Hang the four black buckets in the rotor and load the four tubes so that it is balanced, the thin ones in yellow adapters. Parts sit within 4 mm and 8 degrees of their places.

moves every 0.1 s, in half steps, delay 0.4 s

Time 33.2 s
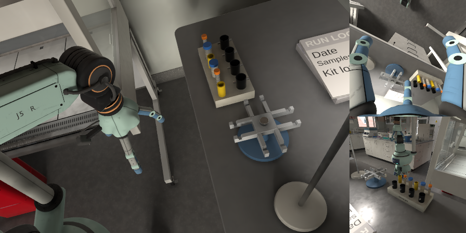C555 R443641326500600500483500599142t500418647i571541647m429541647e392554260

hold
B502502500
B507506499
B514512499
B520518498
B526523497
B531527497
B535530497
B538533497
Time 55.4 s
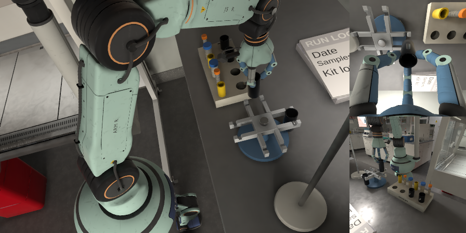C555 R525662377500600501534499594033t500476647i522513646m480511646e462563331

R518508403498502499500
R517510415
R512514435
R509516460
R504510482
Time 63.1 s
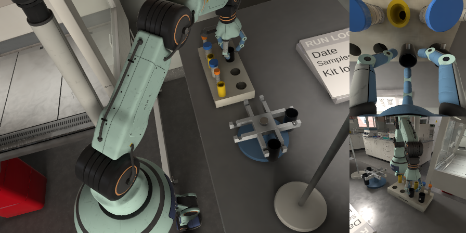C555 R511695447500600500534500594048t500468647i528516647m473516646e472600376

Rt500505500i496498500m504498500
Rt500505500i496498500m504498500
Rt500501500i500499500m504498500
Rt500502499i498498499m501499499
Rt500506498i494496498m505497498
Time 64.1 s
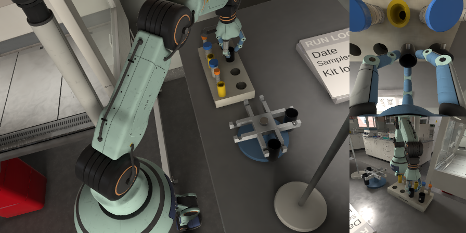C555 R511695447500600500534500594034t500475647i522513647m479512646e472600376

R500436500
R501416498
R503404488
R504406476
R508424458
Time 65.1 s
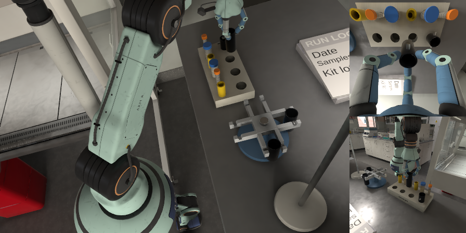C555 R513666437500600500534500594033t500476646i522513647m480512646e468584365

R521502402
R521502402
R521502402
R520502404
R518502407
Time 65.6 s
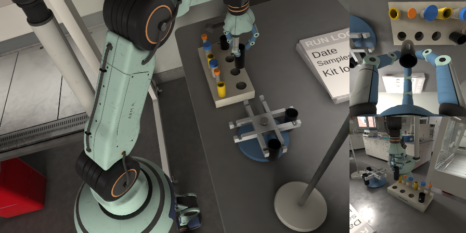C555 R519665411500600500534499594033t500476646i522513647m480512646e467572348

R516502413
R513500433
R509500456
R505500480
hold
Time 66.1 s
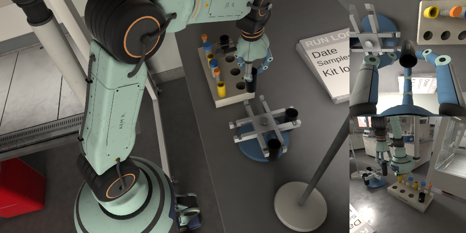C555 R524666387500600501535499594033t500476646i522513647m480512646e465566336

hold
hold
hold
hold
R501506498501500503500
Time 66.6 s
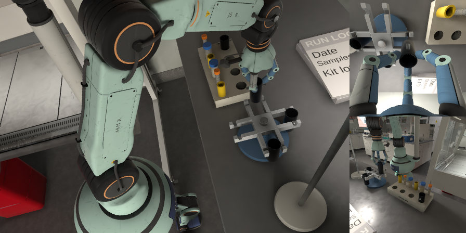C555 R525666379500600500535500594033t500476646i522513647m480512646e464564332

R502514496
R502518496502500501500
R498522499
R498532499
R500542500
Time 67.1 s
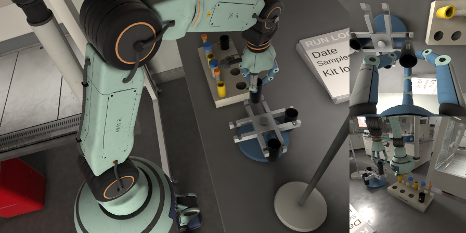C555 R525667379499600500534500594033t500476646i522513647m480512646e464565332

R500552500
R500558500
R500548500
R500536500
R500526500
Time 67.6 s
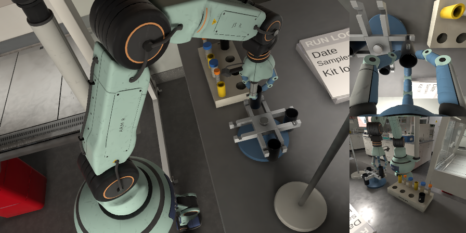C555 R525677378499600501534500594033t500476646i522513647m480512646e467567333

R500520500
hold
R500502500
hold
hold
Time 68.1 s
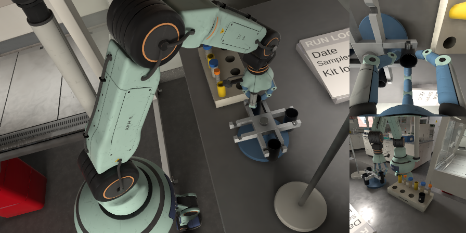C555 R525688378499600501534500594033t500476646i522513647m480512646e472570337

hold
hold
Ri488492494m509495496
hold
Rt500506498i491494496m507496498
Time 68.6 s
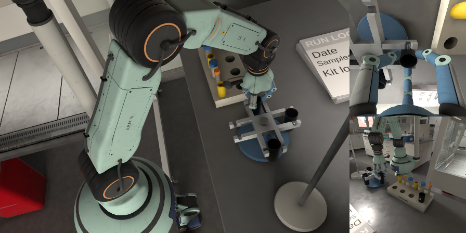C555 R525689378499600501534499594033t500476646i522513647m480512646e472571337

R500498500t500502499i497498499m503499499
R500494500t500499500i501501500m499501500
R500480500t500497500i503502500m498502500
R499464502t500495500i504502500m496502500
R498454514t500493500i505502500m495503500
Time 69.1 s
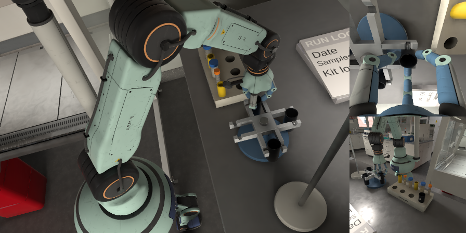C555 R525689378499600501534499594034t500476647i522513646m479512646e472571337

R494454532t500495500i503501500
R488470560t500498500m497501500
R484492583
R482504597
R480508603
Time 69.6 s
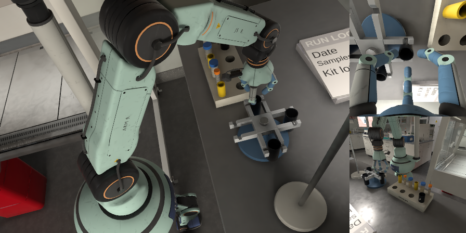C555 R525680381499600501535499594046t500469647i527516647m475515646e470569336

R480508603
R480506603
R480506603
R480508603
R480508603
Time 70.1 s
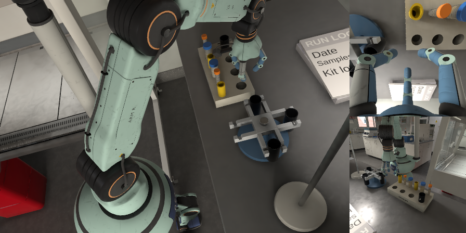C555 R520679405499600500534500594048t500468647i528516647m473516646e470573346

R480506601501500498500
R480506603
R480506603
R482506602
R484506594500498500500
